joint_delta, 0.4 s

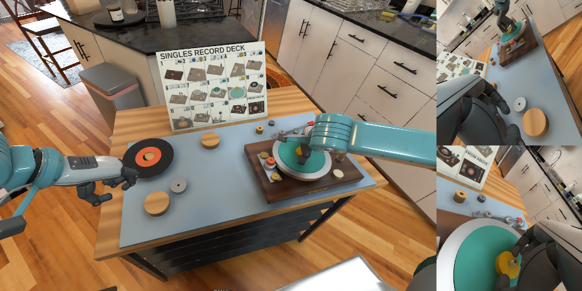R joints 40 72 -52 128 30 -90 97, 420 -386 95, 0 -2 -100, 72 -70 1, 19, tips 17 23 107, 17 69 108, 6 45 63. L joints 83 56 -82 126 81 -55 0, 401 124 173, 1 1 -100, -35 94 0, 10, tips 17 -29 106, 18 -65 107, 6 -43 74. Torso joints 308. Base. Head -18 49. Camera 142 -24 561, 63 -20 -75, -30 -95 0

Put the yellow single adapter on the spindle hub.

R500500500500500500500504t500497500i500503500m500500500 Lt500500500i500500500m500500501 B500500500
